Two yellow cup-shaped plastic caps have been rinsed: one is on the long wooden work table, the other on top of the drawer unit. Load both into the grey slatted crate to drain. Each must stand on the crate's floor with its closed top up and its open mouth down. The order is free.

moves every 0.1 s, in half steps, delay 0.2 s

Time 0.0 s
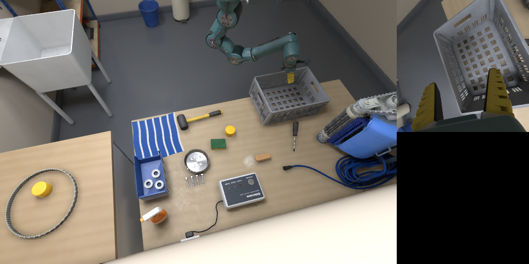C563 R630720461535589530511528405092e552704478

hold
R489504496500504500500
R471508487499510497500
R446516478499518497500
R426522470500524496500
R412526462498528495500
R405528458496532494500
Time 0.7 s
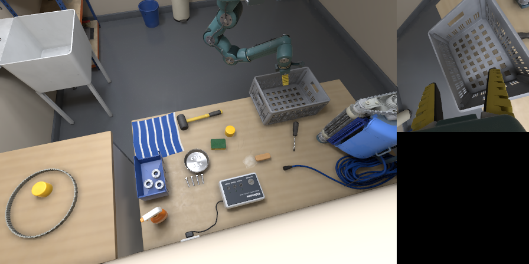C563 R622723457539588526502527404092e546705480

R405528458493532495500
R402528459493532495500
R402530459493532497500
R401530456494532500500
R403530457492532499500
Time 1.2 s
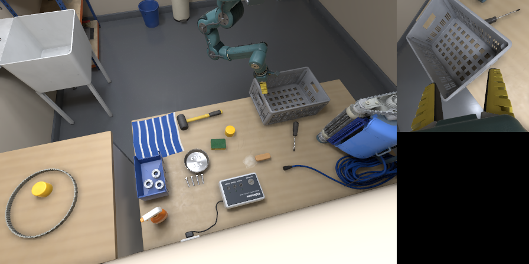C563 R596730446549586509476524406092e523707493

R403530457492532499500
R401530456491530501500
R402528454489530500500
R401530456489530500500
R401530456490530503500
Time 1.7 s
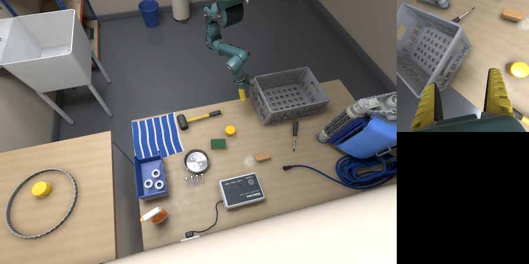C563 R569738435550586488450518415092e520704511

R405534451490530505500
R410544449490530505500
R427558445491530507500
R452572441491528507500
R480580441491526507500
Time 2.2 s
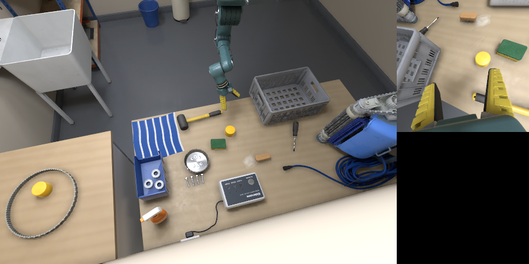C563 R544747423543584468428510431092e535705516

R503582446491526507500
R517572455491522507500
R517558466492518505500
R513536477494512504500
R509516488
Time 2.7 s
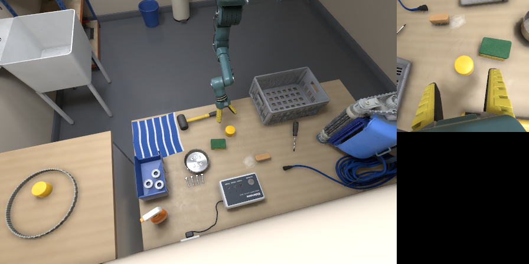C563 R541765410531584454415502447092e533710511

hold
R501500498
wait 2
R504508495
R507522488
R512538479502500501500
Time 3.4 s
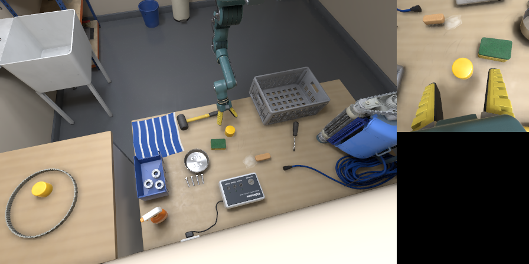C563 R543770407527583451413500452092e530712510

R517552472
R518554468502500501500
R518552470502500501496
R514542475
R511534483
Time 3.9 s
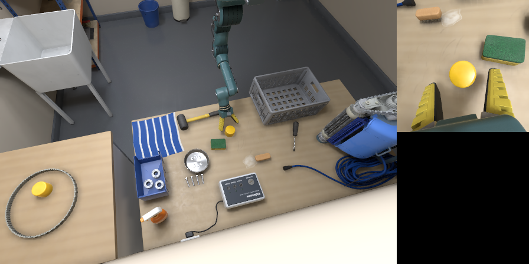C563 R547781401527584452413500451092e531715502

R506520489
hold
R500500500
R499500502500500500472
R500500500
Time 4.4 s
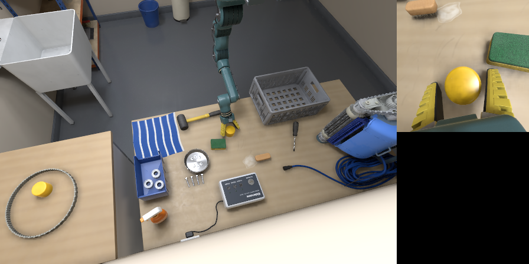C563 R549788397526584452413500451088e532717496

hold
hold
hold
hold
hold
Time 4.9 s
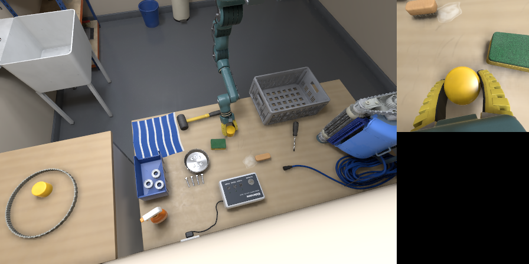C563 R549788397526584452413500451063e532717496

R500500500500500500494
hold
hold
hold
hold
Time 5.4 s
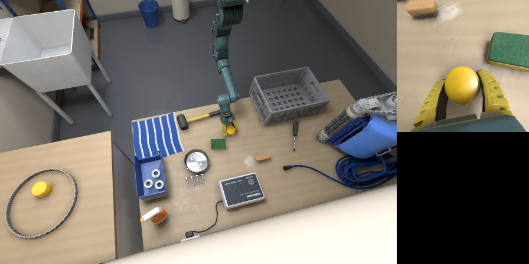C563 R549788397526584452413500451061e532717496

R504480501500498500500
R509458505
R514432508500496500500
R517416511498492499500
R527404514498488499500
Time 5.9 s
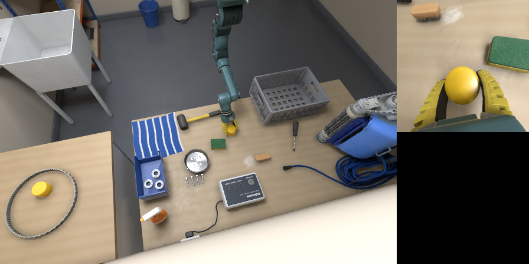C563 R550784397527584452413500451061e531717498

R540404519501486498500
R553408524501482498500
R562414530501478498500
R570424535500472500500
R578432536500470500500
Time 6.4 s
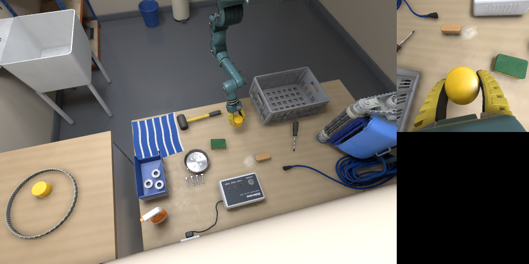C563 R559760402532583455419500442061e528712503

R583438540503468499500
R586444543503466499500
R590450545502464501500
R591454547500464500500
R592456550501466498500
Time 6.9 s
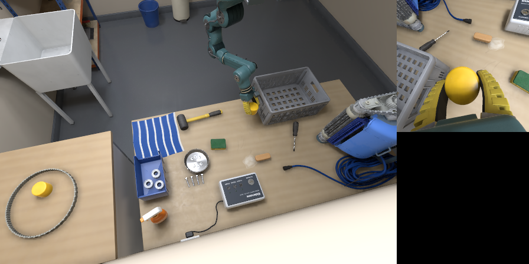C563 R579742412543583465437500422061e524710499

R591462554503466499500
R593466554501466498500
R595472555501466498500
R593478559501468498500
R593482559501468498500
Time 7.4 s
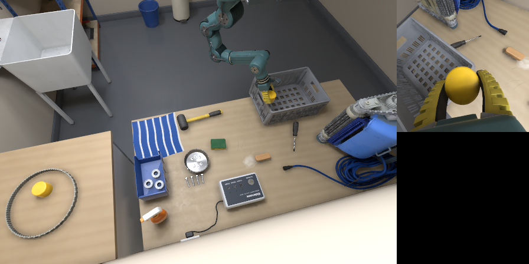C563 R603731426551584480464499407061e527710490

R592486562501470498500
R592490562501472498500
R591496564501474496500
R591498564501474496500
R589500564501476498500
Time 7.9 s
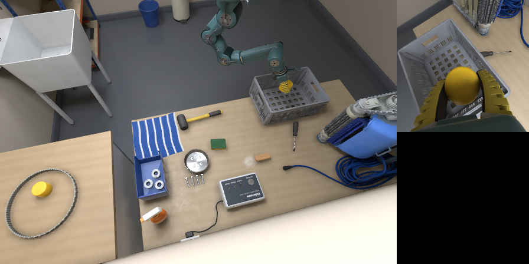C563 R628726442555583495491499400061e539709483

R590500562501478498500
R588500561501480496500
R581500558501482496500
R565500548501486498500
R549500534501490498500
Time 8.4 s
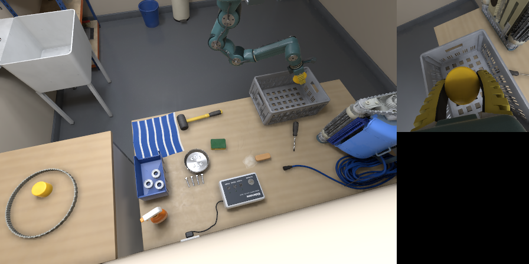C563 R652726459556582507512500401061e555707481

R526500516
hold
R500500500
R500500500
R500504500
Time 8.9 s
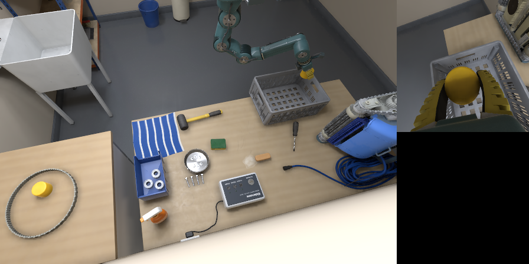C563 R663726466556582512520500402061e563705482

R504522500
R511544498499498502500
R518570498
R522590498499500504500
R522604498
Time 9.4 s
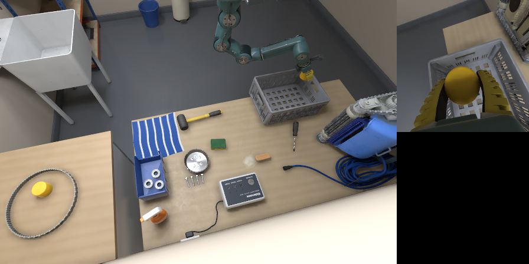C563 R664731466556582512520500402061e564706482

R522606498499500502500
R516608497
R514604497
R510598497498500499500
R507590498
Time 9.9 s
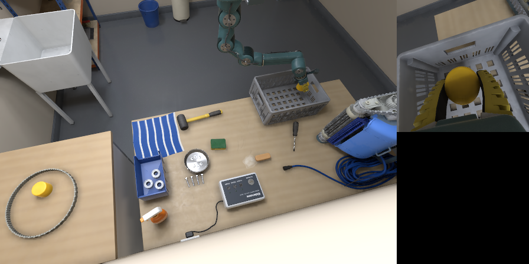C563 R670758466553584512521501402061e567709481

R504572500
R502556501
R500546500
R500538500
R500524500
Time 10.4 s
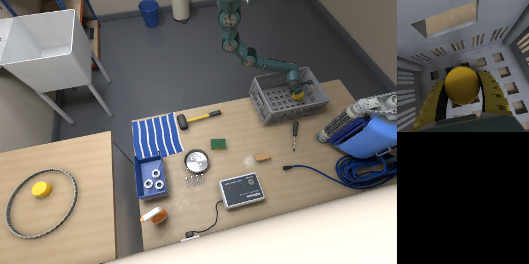C563 R672780465553584511521500402061e572710481

R500512500500502500522
hold
hold
hold
hold
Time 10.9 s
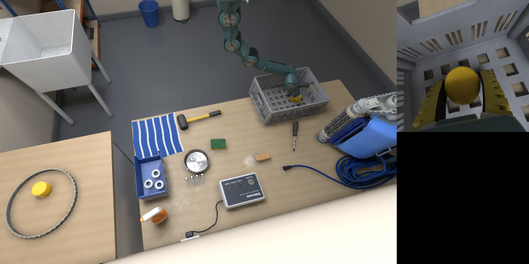C563 R672786465554584511520500402075e574710481

hold
R498480499
R496456500
R493428502
R490410503
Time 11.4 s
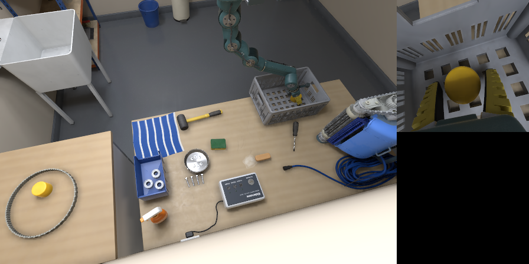C563 R672784465554584511520500402084e573710481

R491396501
R489392500
R489390502501498498500
R487390500
R479392494502502501500
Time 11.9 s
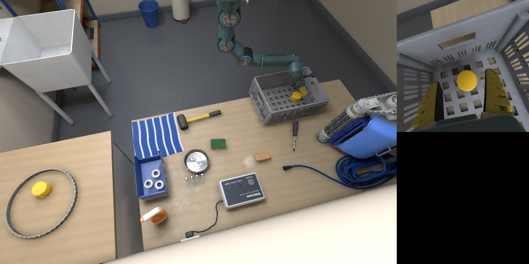C563 R669760466554584511520500402084e566709482

R470396484500504500500
R449412470500508500500
R431430457500512500500
R417456447502516501500
R411476441502518501500
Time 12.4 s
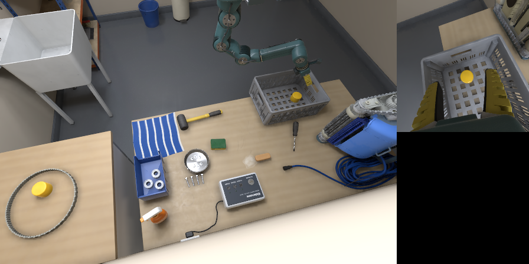C563 R661732462556583509517500401084e561706481

R409490436499520502500
R408494433499522502500
R407496435500524500500
R407496435500526500500
R407496435500528500500
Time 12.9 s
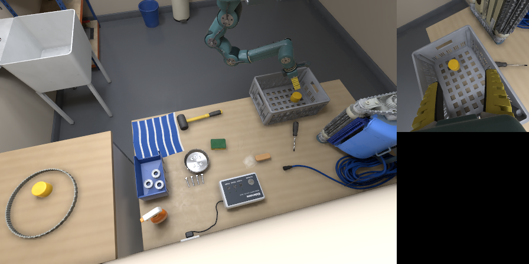C563 R637725447557582500500500400084e546708481

R408496433499530502503
R407496435499532502500
R408496433500532500500
R406496432500534500500
R406496432497536501500
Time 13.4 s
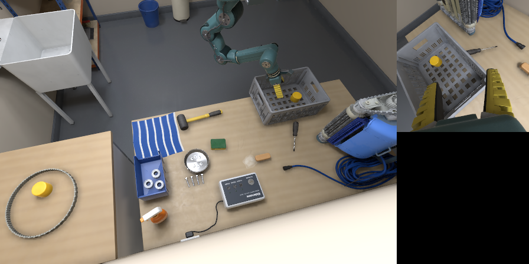C563 R612723430555582486474500403088e533709486

R407496435497536501500
R407496435499536502500
R406494432499536502500
R406494432499536502500
R405496434498536499500
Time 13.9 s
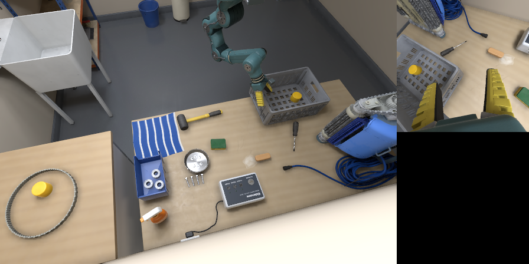C563 R587722412548582469445501416088e530708490

R405496434498536499500
R405496434499536502500
R406494432499534502500
R406494432499532502500
R405496434499532502500
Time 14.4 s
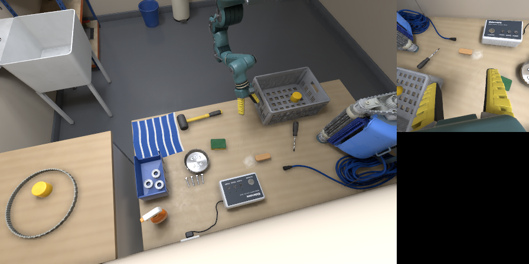C563 R562720395536582455422501438088e534708487

R405496434497530501500
R405494434497528501503
R405494434499526502500
R405494434499526502500
R405496434499524502500
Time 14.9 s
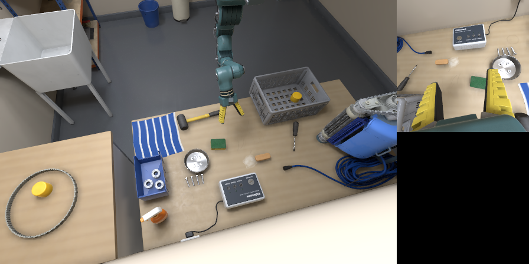C563 R540719380524581447409501459088e535707474

R405496434497522501500
R403494434497520501500
R404494436499520502500
R408492438499518502500
R413494442497516501500
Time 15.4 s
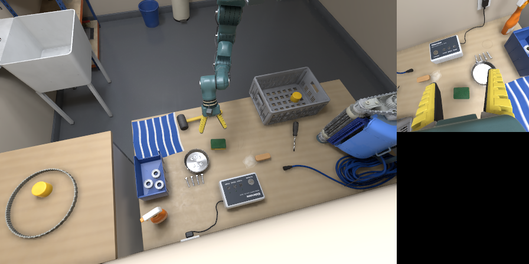C563 R512717361512581443402501481091e530703457

R428496452497512501500
R448498463499508502500
R471498481
hold
hold
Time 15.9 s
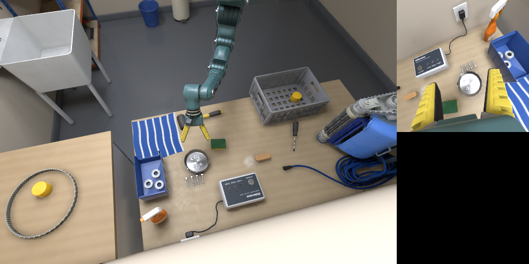C563 R493716348505581441400500492091e522696443

hold
hold
B500497500
B500491500
B500484500
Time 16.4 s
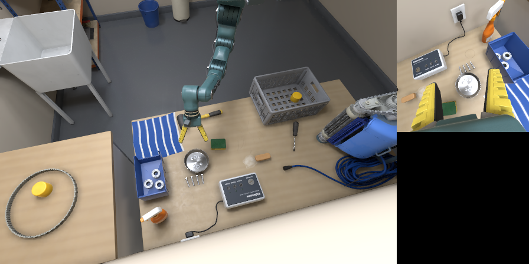C563 R491716347504581441400500493091e522695442

B500477500
B500471500
R498500499 B500465500
B500459500
B500454500
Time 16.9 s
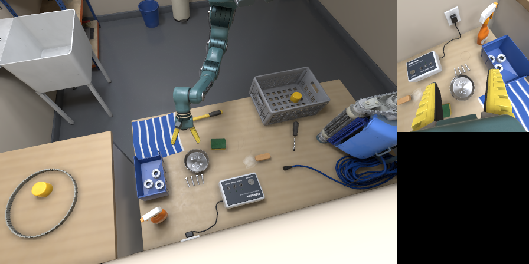C563 R481716344504581441400500493091e513695440

B500449500
B500445501
B500440501
B500437500
B500434500
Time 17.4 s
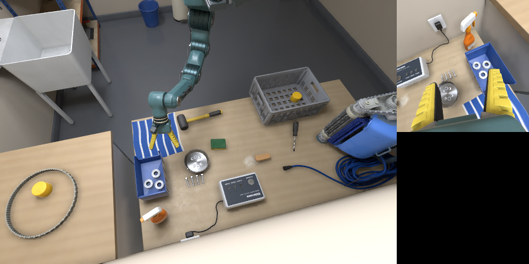C563 R454716338504581441400500493091e488695434

B500431500
B500429500
B500427500
B500427501
B500427501
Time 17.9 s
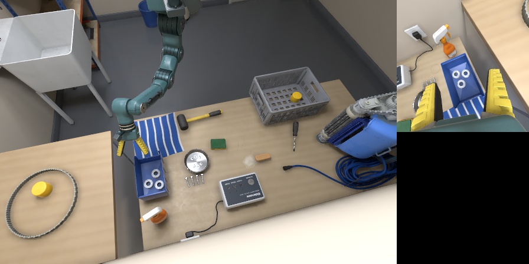C563 R417716329504581441400499493091e453695426

B500427500
B500428500
B500429500
B500432500
B500435500
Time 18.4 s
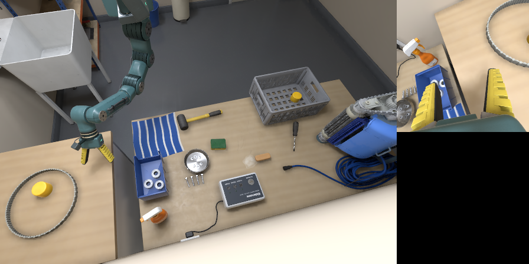C563 R379716320504581441400500493091e414695416

B500438501
B500441501
B500446500
B500451500
B500456500
